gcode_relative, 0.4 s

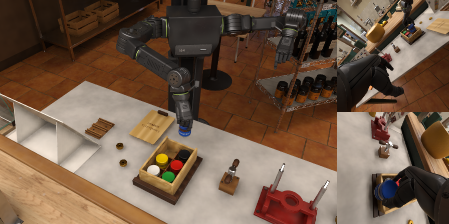R 626 -106 953, -20 -5 -98, 95 23 -21, 32, tips 13 8 105, 13 67 106, 6 38 53, -8 36 47, -18 35 43. L 422 320 1100, 0 0 -100, -86 52 -1, 35, tips 12 -7 105, 12 -72 106, 5 -37 62, -8 -34 55, -18 -33 50. Base. Camera 1451 -249 1712, -77 7 -64, 8 100 1

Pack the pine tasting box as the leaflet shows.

T1 G91 G1 X20.2 Y-48.2 Z-6.0 A0.1 B-0.3 C-2.6 S16.9
T2 G91 G1 X0.0 Y0.0 Z0.0 A0.0 B0.0 C0.0 S35.0
